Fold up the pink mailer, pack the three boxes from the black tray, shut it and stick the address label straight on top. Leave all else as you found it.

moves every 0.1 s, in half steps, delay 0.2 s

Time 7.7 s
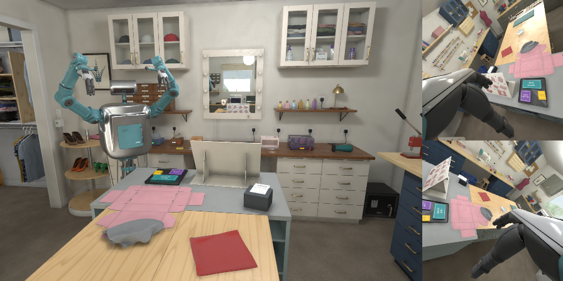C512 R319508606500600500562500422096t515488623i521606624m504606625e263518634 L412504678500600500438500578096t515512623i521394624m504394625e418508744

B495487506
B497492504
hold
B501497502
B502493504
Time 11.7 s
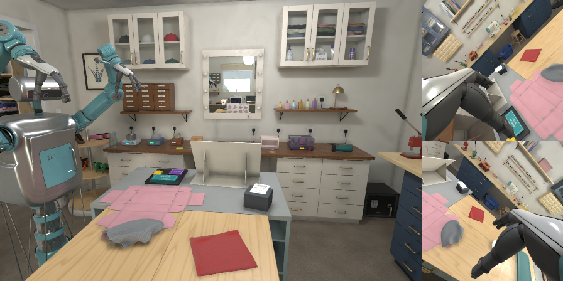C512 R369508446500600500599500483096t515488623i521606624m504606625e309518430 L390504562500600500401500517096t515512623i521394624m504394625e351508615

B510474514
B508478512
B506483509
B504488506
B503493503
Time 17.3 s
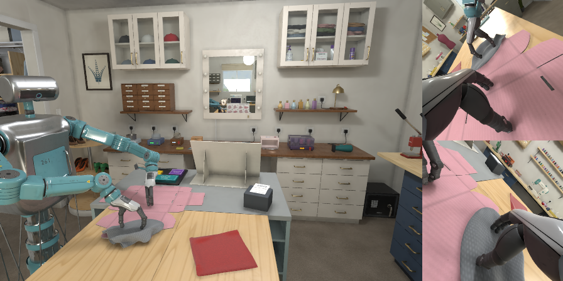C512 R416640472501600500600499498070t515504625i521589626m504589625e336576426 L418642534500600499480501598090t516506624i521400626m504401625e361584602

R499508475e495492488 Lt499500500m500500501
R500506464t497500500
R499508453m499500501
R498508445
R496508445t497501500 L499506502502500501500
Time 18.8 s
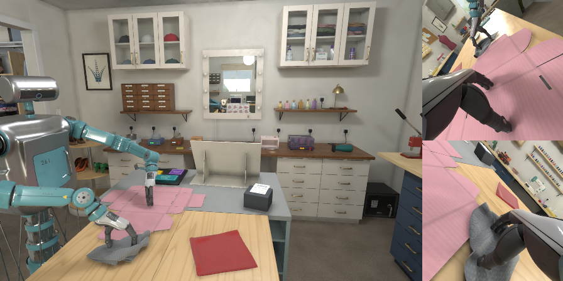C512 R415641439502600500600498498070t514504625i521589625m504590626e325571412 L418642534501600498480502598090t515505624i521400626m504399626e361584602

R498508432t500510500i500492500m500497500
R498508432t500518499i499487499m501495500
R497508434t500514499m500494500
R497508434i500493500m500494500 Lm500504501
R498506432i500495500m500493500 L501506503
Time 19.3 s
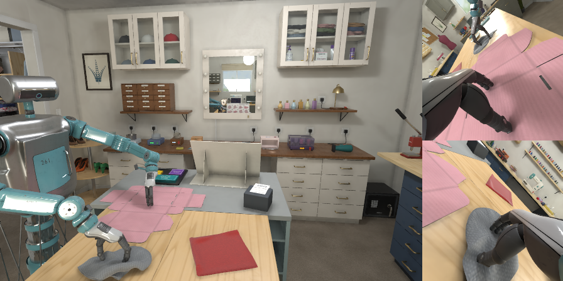C512 R415641423501600501600499498058t517512625i521583625m504586625e323571410 L418642534501600498480502598091t515506624i521400626m504400625e361584602

R497506434t498501500
R497508447i500497500m500496500
R498506463t499500500m500497500 Lt501499501
R499506479t499499500
Ri500499500
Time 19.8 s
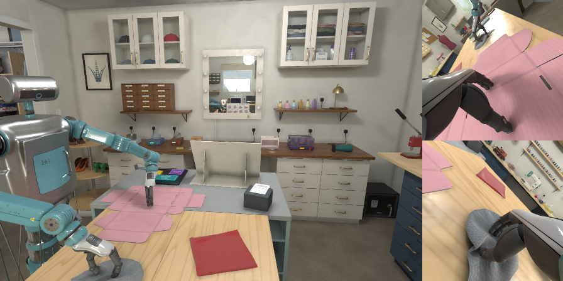C512 R415641408502600501600498498041t516520624i521574625m505577625e321572410 L418642534501600498480502598091t515506624i521400626m504400625e361584602

Lt500497501i500502501m500502500
Lt500489501i500507501m500504500
Lt500481502i500512502m500507500
Rt499499500 Lt501476501i499514501m500509500
R499506497 L501510498t500482501i500509501
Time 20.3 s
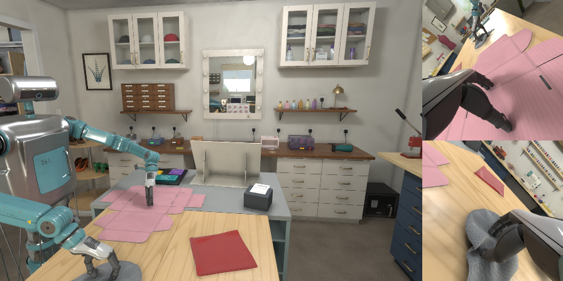C512 R415641406502600500600498498040t516519624i521573625m505575625e322572410 L418642534501600498480502598087t515504625i521403626m504400625e361584602

R499504497 L500514496t500492500i500501500m499500500
L495514491t500500499i500495499m500497500
L490514484499496502500t500504499i500492499m500495500
L489514477499494502500t501506500i500491499
R499496497 L486514475500492500500t502505500i501493499m500497500
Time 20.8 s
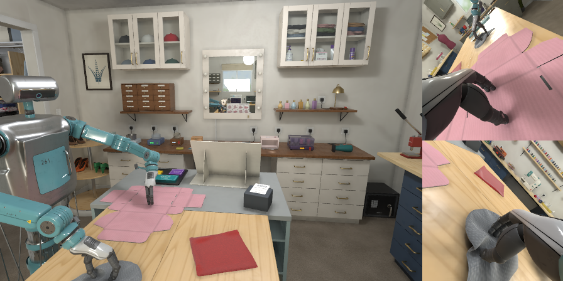C512 R415641406502600500600498498041t516519624i521573625m505575625e321572410 L418641533501600499479501598070t514495626i521412627m504406625e361584602

R499462497 L484512474500492500500t503503500i501495499m500498500
R500422500t500502500i500498500m500498500e487458480 L484512474500490500500t503501500i501496499e500500500
R500402509502496496500t500513498i500492498m500495499e482452478 L483510471499488502500t503500500
R499410520504490493500t502525494i499484496m500491498 L483510471501488503500t502500500i500498500m500497501
R498440537506482487500t499501501i500498501m500497501 L481510471501488503500
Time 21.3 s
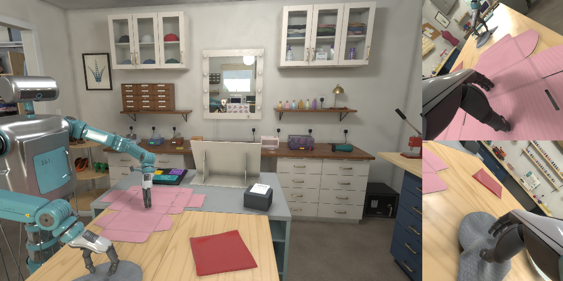C512 R415632405501600500600499498040t516519624i521573625m505575625e320568408 L416642528501600499472502596085t513504625i521404626m504405625e361584602

R496470549509476482500t499498502i500498502m500495501 L480510472502486501500
R495488555510474480500i501501502m500492501 L478510472502482501500m501496500
R495494555510472480500t500501501i500496500m500496500 L478510472501480503500
R495496555510472480500t500503500i500497500m500496500 L477510471501478503500
R497498556510474480500t500504500m500498500 L476510472501476503500t502499500
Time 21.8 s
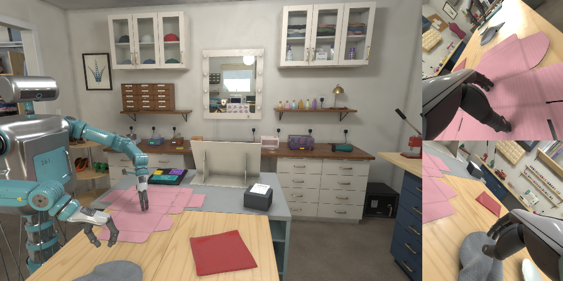C512 R414618416514599507598485514021t515529624i521564625m505565625e313564403 L412642521502600499460502591087t514505624i521402626m503404625e361584601

R497498556511474478500t501511497i500494498m500496499 L475510474501474503500
R495496555511472478500t500501500i500499500m500499500 L475510474501472503500
R495496555510472480500t500504499i500497499m500499500 L476510477501470503500
R497498556510472480500t501513495i499491497m500496498 L477510480501468503500
R497498556510474480500t499500500i500499500m499500500 L479510483501470503500
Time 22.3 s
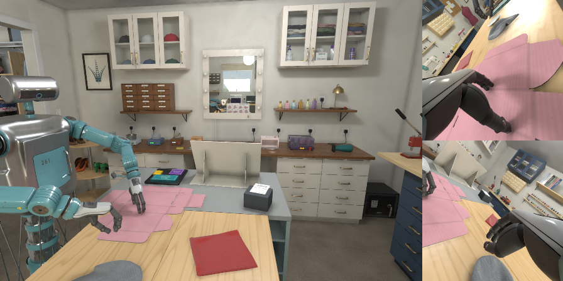C512 R413617432529594520587465535008t516536623i521558624m505560624e309570402 L407642514501600499440502580089t513506624i521402626m503402625e361586599

R497498556511474478500t500505498i500497499m500498499 L480510486502470501500
R497498556511472478500t499491503i501506502m500502502e505538516 L479510488500470500500
R498500555508472479500 L478508489499468502500e495514482
R498498555508472479500i500505502 L481508493499468502500t503499501e496512480
R497498552510474480500 L485508495500468500500e493514479
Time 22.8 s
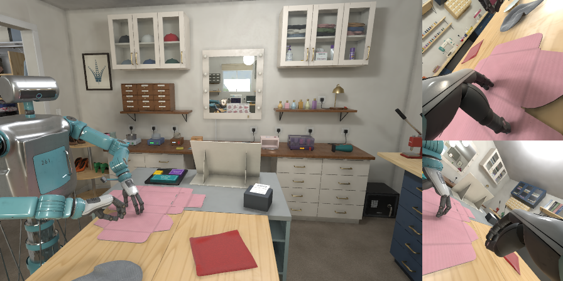C512 R412615449539583539565445552006t515538623i521557624m504559625e310581406 L402642510501600499418502558090t512506624i521402626m504399625e359590594

R498498532506484487500 L489508495502468501500
L494508495499468502500t504499501
L500508496499468502500t503496501i500502500m499503501
L504508497502468501500t503493501i500504500m499504501
L508510497502468501500t502490502i500505501m499505501
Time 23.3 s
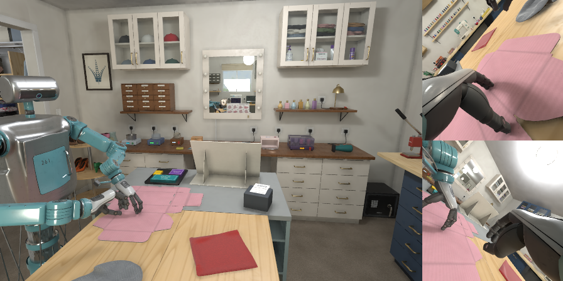C512 R412614458542577549550436558012t515533624i521560626m504560626e312587410 L399642508501600499405501533090t512506624i521402626m505399625e358593587

R502502501 L508510497500468500500t502493501i500502500
L506510496500468500500t502497500i500499500m499501500
L506510496500470500500t503498500
L508510497502474501500t503500500i500497499m499499500
L508510497502476501500t505500501m499498501
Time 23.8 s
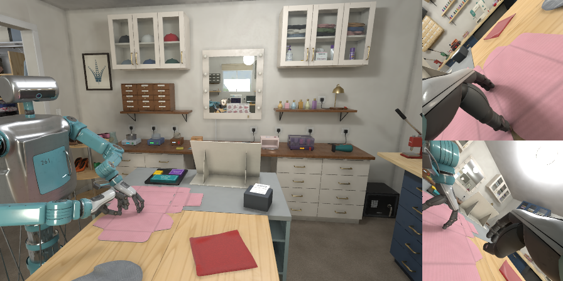C512 R412614458542577549550436558012t515533624i521560626m504560626e312587410 L401642506501600500400501506083t511502625i521405626m505403625e356594579

L508510497499478502500t505501501i500498500
L507510499499480502500i500498500e499494479
L509510500499482502500e503490481
L513510502499484502500e502488483
L513510504501486503500e503488486
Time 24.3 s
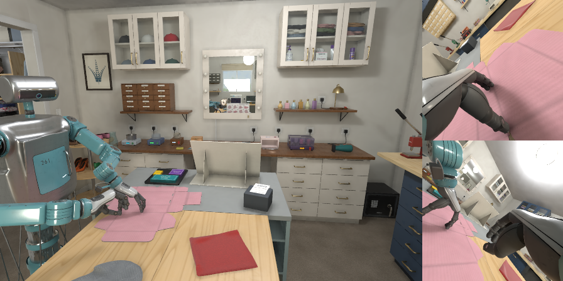C512 R412614458542577549550436558012t515533624i521560626m504560626e312587410 L403642505502600500401502489087t511504625i521402626m505403625e356593573

L513510504501488503500t502499500e502490487
Le502496492
L505510504499496502500t501499500
hold
hold
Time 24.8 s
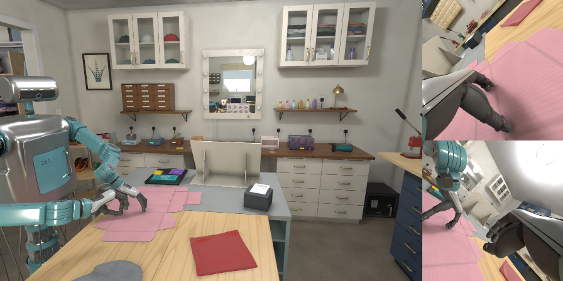C512 R412614458542577549550436558012t515533624i521560626m504560626e312587410 L405642505502600500402502480086t514505625i521402626m504406625e356590570

Lt501499500
L502510505501498503500
hold
R504502500
hold
R502502501
hold
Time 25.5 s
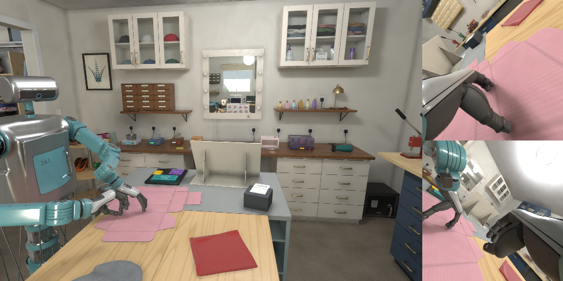C512 R412615458542577549550436558012t515533624i521560626m504560626e312587410 L405642505502600500402502479087t514506624i521402626m505406625e356590570

hold
L515478505499504497500t501488501i500508500m500502500e514480513
L528450507499512493500t501475501i499516501m500506500e523468525
L539450506497520487500t502464498i499523500m500512499e521472530
L546472507496524485500t502466495i499522498m500513499
L552486508495526482500t500511499i501495499m500502500
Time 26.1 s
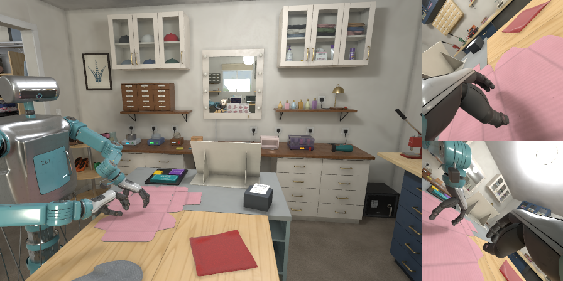C512 R412615458542577549550436558012t515533624i521560626m504560626e312587410 L409635506506600500401506485062t515489625i521414626m504409625e359587572

R497502505 L554492509496528480500t499517501i501493500m500503501
R479506534497492501500 L554494509496528480500t499512501i501498500m500507501
R457512566495484502500 L552494508496528480500t499493500i500511500m500512500
R449514582494480504500 L552494508496528480500t500487500i500512500m500512500
R448516584494480504500 L554494509496528480500t500488500i500512500m500512500
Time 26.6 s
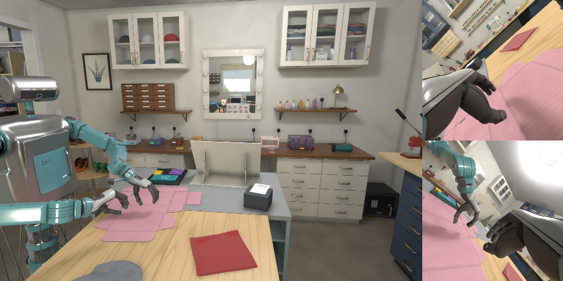C512 R409616463540578549548437561012t515533624i521560626m504560626e312587410 L424632508522597493403522509048t515484624i521422625m504421626e362584581

R448516584494480504500 L554494509496528480500t500489500i500512500m500512500
R446516583494480504500e506494501 L554494509496528480500t500492498i500507498m500503499e505492518
R458510564496486505500 L539496506496522485500t500501500i500502500m500501500e504492511
R481504529 L519500503t500499500i500501500m500503500
R496502505500498500500 Lt501492498i499506499m500504499
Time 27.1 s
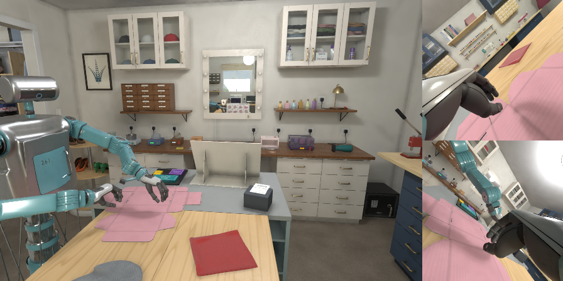C512 R394620485529582550538442572012t515533624i521560626m504560626e311587409 L438630509535592483414539532015t515467624i521439625m504436625e362583587

Lt500501500i500501500m500501500
R500500500 Lt500499500i500501500m500501500
Lt501489497i500507498m500505499
R493502510500498500500 L506500501499504497500t500501501i500499500m499500500
R477506533497492501500 L522498506499512493500t500493498i500505499m500503499
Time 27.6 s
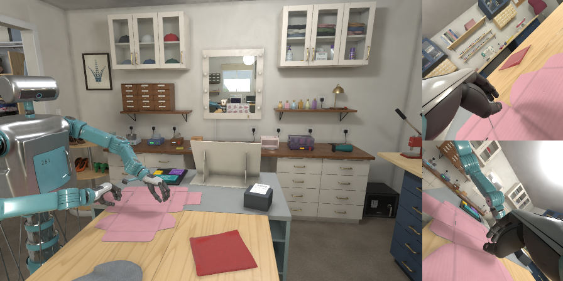C512 R393620487528582550537443573012t515533624i521560626m504560626e312586409 L440630509536591482415541534011t516466623i521441625m504439625e363583587

R462510559494486504500 L536506509497518487500t499506502i500495502m500498501
R454512575494482504500 L542520510496520485500
R450514580494480504500 L533528505497518487500i500496501
R447516581494480504500e531496518 L517518502
R452528575494482504500
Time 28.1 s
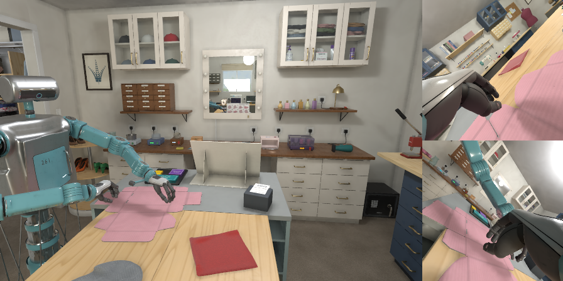C512 R384623500520584550530446579012t515533624i521560626m504560626e314586411 L447633511542587475424548543009t515465624i521441626m504440625e362584586

R464554556496488503500 Lt500501500
R476562535499492502500
R488538516
L500500500
hold
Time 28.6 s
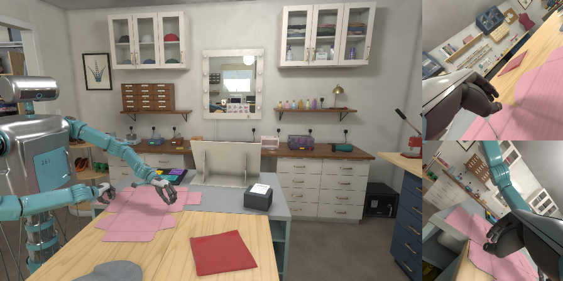C512 R374634515512586549522450584012t515533624i521560626m504560626e320591417 L448634511542587474426550545012t515467624i521440625m504440625e362585584

hold
hold
hold
R501498498
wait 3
B502498500
B508490500
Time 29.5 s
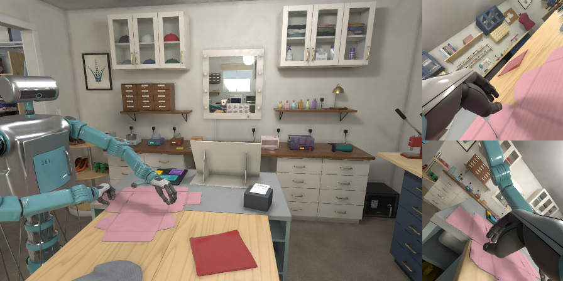C512 R374634515513586549522450584012t515533624i521560626m504560626e320591418 L448634511542587474426550545012t515467624i521440625m504440625e362585585

B516481500
B519478500
B514484500
hold
hold
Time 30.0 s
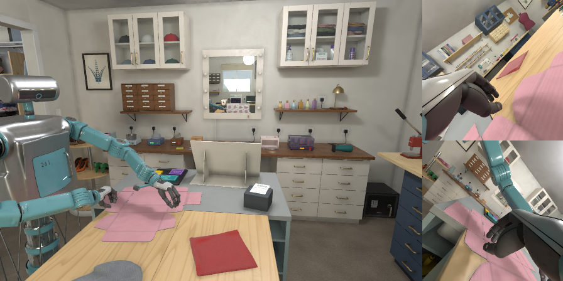C512 R381634505512586549522449583012t515533624i521560626m504560626e326591409 L455634501542587474426549545012t515467624i521440625m504440625e368585575

hold
hold
hold
hold
hold
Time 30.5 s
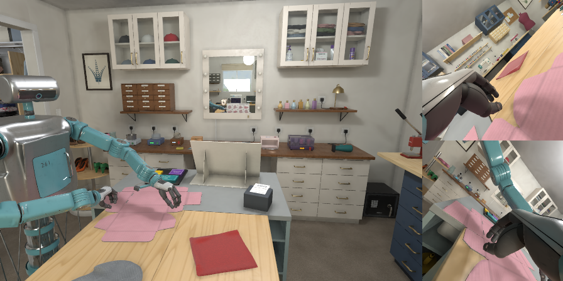C512 R380634506513586549522450584012t515533624i521560626m504560626e325591409 L454634502542587474426550545012t515467624i521440625m504440625e368585576

hold
hold
R500518500 L497518501
R499536502 L497534501
R501538503 L497536501
